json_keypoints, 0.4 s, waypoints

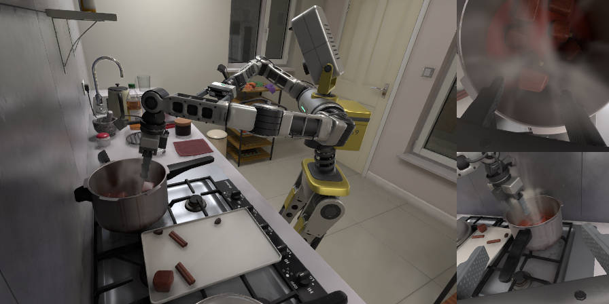R 501 76 331, 53 80 -27, 84 -55 0, 110. L 629 383 201, 20 5 -98, 26 -97 0, 65. Base. Camera 354 988 582, 5 -89 -45, -99 -8 6
{"right": {"points": [437.6, -20.1, 363.8, 446.6, 112.0, 330.8, 555.4, 40.7, 331.4]}, "left": {"points": [604.9, 376.5, 318.7, 640.2, 341.8, 201.4, 618.4, 423.9, 201.3]}, "base": [0.0, 0.0, 0.000]}

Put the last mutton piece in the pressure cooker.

{"right": {"points": [437.6, -19.8, 363.8, 446.6, 112.3, 330.7, 555.3, 41.0, 331.3]}, "left": {"points": [555.5, 463.9, 343.4, 590.6, 430.0, 226.3, 572.4, 509.9, 226.4]}}
